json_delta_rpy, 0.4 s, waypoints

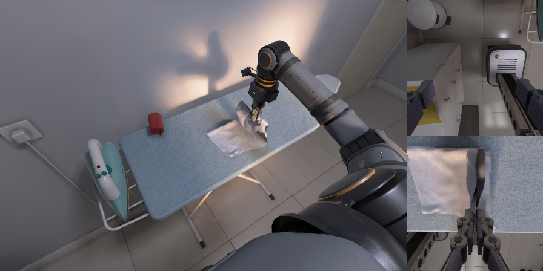R 460 -464 998, 4 0 -100, 0 -100 0, 2. L 402 337 1198, 0 0 -100, 0 -100 0, 106. Camera 119 -40 1501, 54 -33 -77, -52 -85 0

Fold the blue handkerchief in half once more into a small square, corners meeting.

{"right": {"position": {"x": 0.0, "y": 66.2, "z": -33.8}, "rotation": {"roll": 0.4, "pitch": 0.1, "yaw": 0.0}, "grip": 0.05}, "left": {"position": {"x": 0.2, "y": 0.0, "z": -0.1}, "rotation": {"roll": -0.1, "pitch": -0.1, "yaw": 0.0}}}
